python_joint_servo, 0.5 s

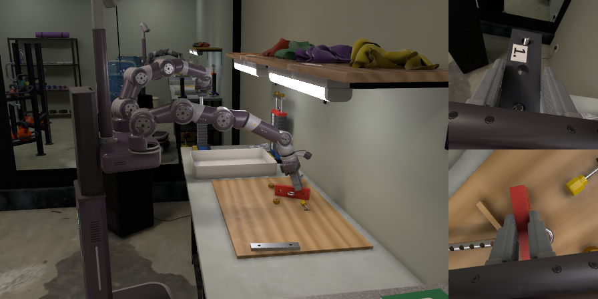R joints 16 74 16 27 -8 44 -145, 675 -386 66, 29 -19 -94, -71 -70 -8, 18. L joints 18 25 40 42 117 -54 87, 585 525 383, 22 83 -51, 96 -27 -2, 50. Torso joints 785. Base. Camera -276 -1707 662, 40 88 -26, 91 -41 0
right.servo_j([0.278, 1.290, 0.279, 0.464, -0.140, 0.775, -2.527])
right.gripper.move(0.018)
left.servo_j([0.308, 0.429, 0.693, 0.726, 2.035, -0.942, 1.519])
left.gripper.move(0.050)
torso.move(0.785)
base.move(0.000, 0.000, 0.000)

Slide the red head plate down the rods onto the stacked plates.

right.servo_j([0.280, 1.290, 0.280, 0.464, -0.137, 0.773, -2.529])
right.gripper.move(0.000)
left.servo_j([0.301, 0.487, 0.828, 0.719, 1.889, -0.877, 1.747])
left.gripper.move(0.040)
